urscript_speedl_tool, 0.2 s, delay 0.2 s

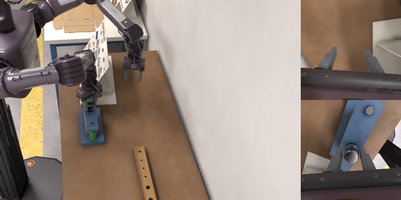R -179 1240 1192, 0 100 0, -76 0 -64, 38. L 16 1249 1418, 0 100 -1, -100 0 8, 62. Base. Camera 1401, 6 70 71, 100 -8 0

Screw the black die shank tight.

speedl(in_tool([0.003, 0.003, -0.002, -0.04, 0.00, -2.21]), a=5) # right
rq_move(166) # right
speedl(in_tool([0.000, 0.000, 0.000, 0.00, 0.00, 0.00]), a=5) # left
rq_move(111) # left
set_base([0.000, 0.000, 0.00])
